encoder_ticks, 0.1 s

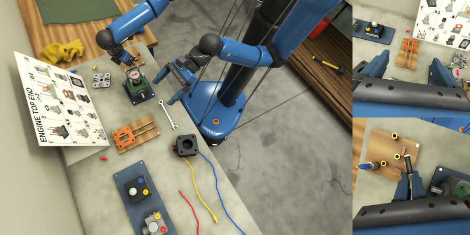R joints -7 41 37 -7 -97 -20, 579 -182 68, -30 -16 -94, -47 88 0, 11. L joints -15 -6 125 -16 -67 -162, 545 151 250, 81 5 -59, 7 -100 0, 94. Torso joints 824. Base. Camera 698 484 853, -22 -33 -92, -88 48 3
1968,2517,2468,1967,947,1815,11,1877,1977,3466,1860,1286,205,94,824,0,0,2048

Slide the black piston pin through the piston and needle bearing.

1996,2531,2463,2046,925,2028,9,1877,1977,3466,1860,1286,205,94,824,0,0,2048
